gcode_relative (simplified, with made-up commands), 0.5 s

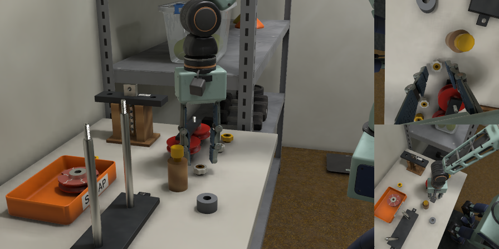R 401 139 49, 0 1 -100, 77 64 0, 44. Base. Camera 22 854 405, 47 -82 -34, -87 -49 -1

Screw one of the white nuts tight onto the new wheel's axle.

G91 G1 X0.6 Y-1.0 Z-19.8 A0.0 B0.0 C-0.4 S44.5
